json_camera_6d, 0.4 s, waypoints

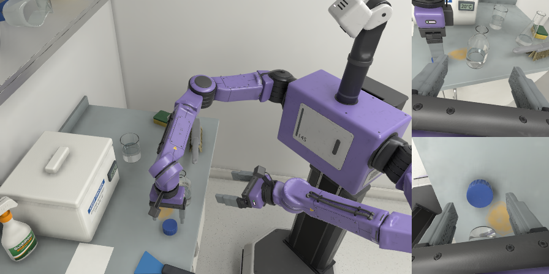R -114 246 1071, -3 76 65, -99 -10 8, 75. L 67 149 1033, -82 -3 58, 49 -56 66, 94. Camera 958, 3 -76 -65
{"right": {"position": [-0.114, 0.246, 1.071], "rotation": [-0.123, 0.646, -0.753, -0.992, -0.100, 0.077], "gripper": 0.075}, "left": {"position": [0.067, 0.149, 1.033], "rotation": [-0.304, -0.826, -0.474, 0.492, -0.562, 0.665], "gripper": 0.094}}

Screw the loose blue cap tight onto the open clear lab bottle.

{"right": {"position": [-0.114, 0.285, 1.106], "rotation": [-0.054, 0.652, -0.757, -0.998, -0.054, 0.024], "gripper": 0.075}, "left": {"position": [0.067, 0.149, 1.033], "rotation": [-0.304, -0.826, -0.474, 0.492, -0.563, 0.665], "gripper": 0.094}}
